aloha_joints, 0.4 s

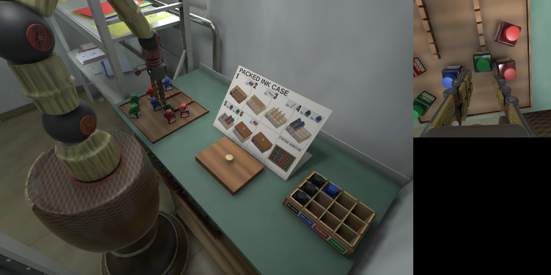R joints -50 1 37 108 -1 34 37, 318 336 108, 0 -1 -100, 23 -97 1, 38. Torso joints 263. Base. Camera 231 -543 715, 23 66 -72, 94 -35 -2
[-0.869, 0.016, 0.653, 1.880, -0.020, 0.597, 0.650, 0.29, 0.263, 0.000, 0.000, 0.000]

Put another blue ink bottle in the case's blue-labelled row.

[-0.993, 0.085, 0.632, 1.794, 0.003, 0.626, 0.760, 0.29, 0.263, 0.000, 0.000, 0.000]
